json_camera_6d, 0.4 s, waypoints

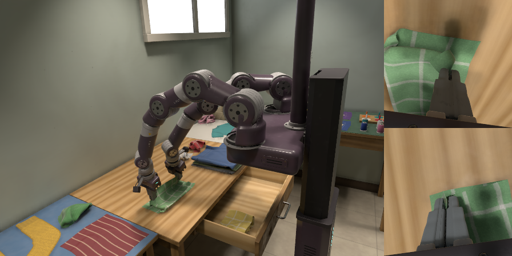R -68 251 1332, 15 71 69, 84 27 -46, 6. L -179 314 1172, 11 84 53, -84 -21 50, 2. Base. Camera 1485, -7 -94 -32
{"right": {"position": [-0.068, 0.251, 1.332], "rotation": [0.517, -0.653, 0.553, 0.842, 0.274, -0.464], "gripper": 0.006}, "left": {"position": [-0.179, 0.314, 1.172], "rotation": [-0.531, 0.501, -0.683, -0.840, -0.210, 0.500], "gripper": 0.002}, "base": [0.000, 0.000, 0.000]}

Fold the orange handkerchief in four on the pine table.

{"right": {"position": [-0.075, 0.267, 1.343], "rotation": [0.517, -0.652, 0.555, 0.843, 0.276, -0.461], "gripper": 0.001}, "left": {"position": [-0.186, 0.329, 1.183], "rotation": [-0.538, 0.491, -0.685, -0.839, -0.234, 0.491], "gripper": 0.000}, "base": [0.000, 0.000, 0.000]}
